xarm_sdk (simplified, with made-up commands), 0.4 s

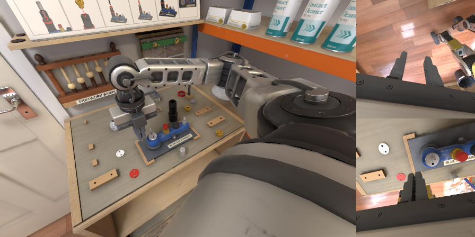R 370 -199 125, 0 1 -100, -28 -96 -1, 3. L 310 309 239, 0 0 -100, -71 -70 0, 35. Base. Head -49 44. Camera 94 -62 473, 47 -54 -69, -75 -66 0
right.set_servo_cartesian([370.1, -198.6, 124.6, -179.7, 0.3, -16.3])
right.set_gripper_position(27)
left.set_servo_cartesian([310.3, 309.3, 239.1, -179.9, -0.2, -45.3])
left.set_gripper_position(271)
base.move(0.0, 0.0, 0.0)
head.move(-48.9, 44.0)

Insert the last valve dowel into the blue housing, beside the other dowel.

right.set_servo_cartesian([363.4, -239.2, 120.0, -179.9, 0.4, -16.3])
right.set_gripper_position(0)
left.set_servo_cartesian([310.6, 309.3, 239.0, -179.9, -0.2, -45.3])
